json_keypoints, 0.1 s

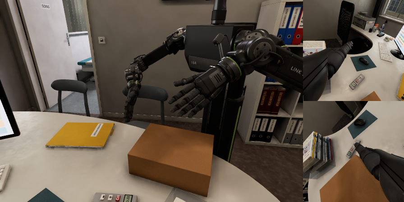R 494 -6 231, -16 94 -28, 85 -1 -53, 25, tips 47 87 63, 23 121 81, 3 128 86, -15 122 82, -34 104 71. L 522 240 369, 22 -73 -65, -93 -35 8, 23, tips 47 -87 63, 22 -118 85, 3 -129 85, -15 -122 82, -33 -101 75. Camera 847 544 545, -54 -74 -40, -80 59 -1
{"right": {"points": [513.9, -118.9, 265.5, 475.3, -5.2, 243.4, 513.5, -5.8, 219.5], "thumb": [46.6, 86.9, 62.7], "index": [22.6, 120.8, 81.4], "middle": [3.1, 128.5, 86.1], "ring": [-14.5, 121.9, 82.1], "little": [-33.9, 103.6, 71.4]}, "left": {"points": [495.8, 327.3, 446.4, 502.0, 231.9, 370.7, 542.6, 247.1, 367.4], "thumb": [46.8, -87.1, 62.8], "index": [21.8, -117.8, 84.9], "middle": [3.4, -128.6, 85.3], "ring": [-14.8, -122.0, 81.9], "little": [-33.1, -100.8, 74.6]}}

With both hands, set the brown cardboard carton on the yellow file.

{"right": {"points": [513.0, -118.4, 260.6, 474.3, -4.7, 238.5, 512.7, -5.3, 214.5], "thumb": [47.0, 86.8, 62.5], "index": [22.6, 122.1, 80.4], "middle": [3.2, 128.1, 86.4], "ring": [-14.4, 121.7, 82.6], "little": [-34.2, 104.7, 70.6]}, "left": {"points": [479.9, 336.1, 422.6, 487.6, 234.6, 355.3, 528.1, 250.9, 349.7], "thumb": [47.5, -87.1, 62.9], "index": [22.5, -119.9, 81.8], "ring": [-15.3, -121.5, 81.9], "little": [-33.6, -102.7, 72.0]}}
